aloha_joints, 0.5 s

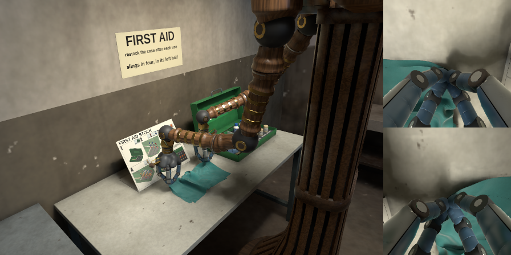R joints 32 37 -98 80 36 -79 -70, 560 -35 858, 0 -4 -100, -62 78 -3, 0, tips 0 -8 180, 14 0 180, 4 10 178, -12 -1 179. L joints -28 9 34 82 -7 -88 -147, 597 261 858, 1 4 -100, 79 62 3, 0, tips 0 9 179, 10 1 180, 2 -9 178, -10 1 179. Torso joints 650. Base. Camera -231 1122 1678, 56 -73 -40, -81 -59 -5
[-0.487, 0.150, 0.589, 1.430, -0.119, -1.537, -2.570, 0.00, 0.000, 0.009, 0.179, 0.010, 0.001, 0.180, 0.002, -0.009, 0.178, -0.010, 0.001, 0.179, 0.560, 0.645, -1.712, 1.394, 0.633, -1.373, -1.217, 0.00, 0.000, -0.008, 0.180, 0.014, 0.000, 0.180, 0.004, 0.010, 0.178, -0.012, -0.001, 0.179, 0.650, 0.000, 0.000, 0.000]

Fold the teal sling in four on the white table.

[-0.463, 0.119, 0.595, 1.579, -0.069, -1.672, -2.613, 0.00, 0.000, -0.014, 0.163, -0.026, 0.000, 0.152, 0.000, 0.022, 0.154, 0.022, 0.000, 0.154, 0.685, 0.657, -1.755, 1.572, 0.649, -1.468, -1.206, 0.00, 0.000, 0.018, 0.163, -0.022, 0.000, 0.154, 0.000, -0.023, 0.154, 0.023, 0.000, 0.154, 0.650, 0.000, 0.000, 0.000]
